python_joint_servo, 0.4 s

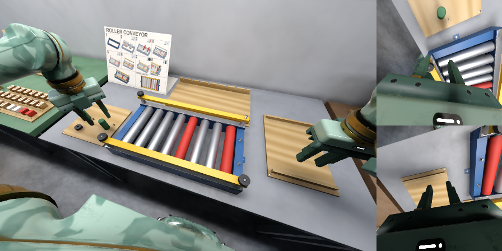R joints 142 56 -126 130 131 -90 92, 399 -243 157, 1 0 -100, 0 100 0, 33. L joints 107 91 -87 130 136 -119 -46, 357 395 152, 1 -1 -100, 82 -57 1, 43. Torso joints 248. Base. Head 17 52. Camera 177 22 468, 59 18 -78, 30 -95 0
right.servo_j([2.470, 0.969, -2.204, 2.266, 2.295, -1.565, 1.607])
right.gripper.move(0.033)
left.servo_j([1.873, 1.588, -1.512, 2.266, 2.375, -2.074, -0.795])
left.gripper.move(0.043)
torso.move(0.248)
base.move(0.000, 0.000, 0.000)
head.move(0.302, 0.902)

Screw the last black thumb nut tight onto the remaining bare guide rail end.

right.servo_j([2.470, 0.967, -2.204, 2.265, 2.295, -1.566, 1.608])
left.servo_j([1.782, 1.716, -1.528, 1.971, 2.232, -1.979, -0.806])
head.move(0.300, 0.902)
